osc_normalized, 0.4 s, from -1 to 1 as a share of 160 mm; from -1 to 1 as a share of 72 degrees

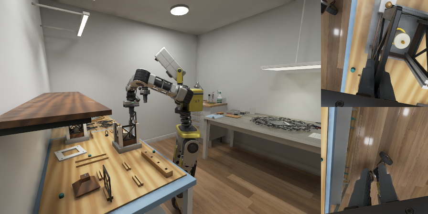R 329 -349 291, 0 0 -100, -56 -83 0, 14. L 419 38 233, 0 -1 -100, 87 50 0, 4. Base. Camera 262 1139 486, -6 -98 -17, -100 6 -1

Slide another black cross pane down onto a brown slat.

[0.000, 0.000, 0.000, 0.000, 0.000, 0.000, 0.74, 0.000, 0.000, -0.375, 0.000, 0.000, 0.000, 1.00, 0.000, 0.000, 0.000]
